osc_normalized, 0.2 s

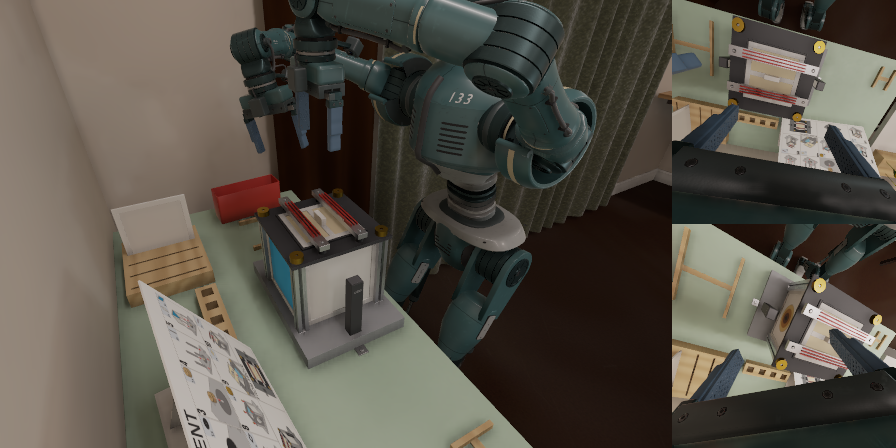R 418 -170 313, -17 19 -97, -60 76 26, 110. L 416 23 400, 0 0 -100, 0 100 0, 110. Base. Camera 697 615 626, -40 -74 -54, -88 47 0

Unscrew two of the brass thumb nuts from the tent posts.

[0.076, 0.008, 0.027, -0.111, -0.075, -0.061, -1.00, 0.000, 0.000, 0.000, 0.000, 0.000, 0.000, -1.00, 0.000, 0.000, 0.000]
